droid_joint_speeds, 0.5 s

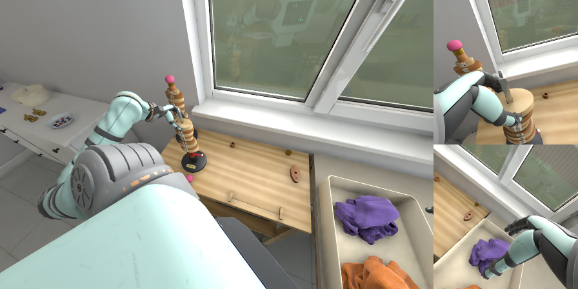R joints 50 72 -40 116 99 -70 45, 461 -198 303, -10 18 -98, 87 50 0, 77, tips 12 -5 105, 18 84 105, 4 84 105. L joints -42 36 59 137 92 -83 69, 222 496 289, 37 -35 -86, -69 -72 0, 49, tips 12 -10 104, 17 -70 105, 3 -72 105. Torso joints 314. Base. Head 51 49. Camera 70 61 678, 37 51 -78, 77 -63 -5

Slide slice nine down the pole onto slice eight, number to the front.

[0.00, 0.00, 0.00, 0.00, 0.00, 0.00, 0.00, 0.05, 0.000, 0.000, 0.000, 0.000, 0.000, 0.000, 0.000, 0.000, 0.000, 0.00, 0.00, -0.01, 0.00, -0.01, 0.00, -0.01, 0.08, 0.000, 0.048, 0.002, 0.000, -0.037, 0.001, 0.000, -0.031, 0.001, 0.000, 0.000, 0.000, 0.000, 0.00, 0.00]
